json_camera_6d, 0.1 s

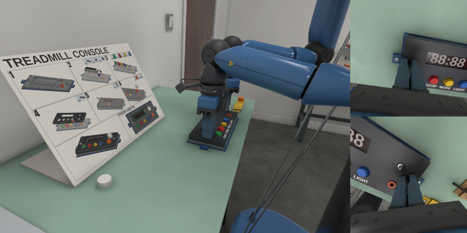R 188 -33 785, -1 91 41, -30 -40 87, 8. L 97 48 602, -2 91 41, 42 -36 83, 8. Base. Camera 328, 2 -91 -41
{"right": {"position": [0.188, -0.033, 0.785], "rotation": [-0.953, 0.115, -0.279, -0.302, -0.399, 0.866], "gripper": 0.008}, "left": {"position": [0.097, 0.048, 0.602], "rotation": [-0.907, -0.190, 0.375, 0.420, -0.364, 0.831], "gripper": 0.008}, "base": [0.000, 0.000, 0.000]}

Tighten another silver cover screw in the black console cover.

{"right": {"position": [0.188, -0.033, 0.786], "rotation": [-0.953, 0.115, -0.279, -0.302, -0.399, 0.866], "gripper": 0.018}, "left": {"position": [0.097, 0.049, 0.602], "rotation": [-0.904, -0.194, 0.382, 0.428, -0.362, 0.828], "gripper": 0.023}, "base": [0.000, 0.000, 0.000]}
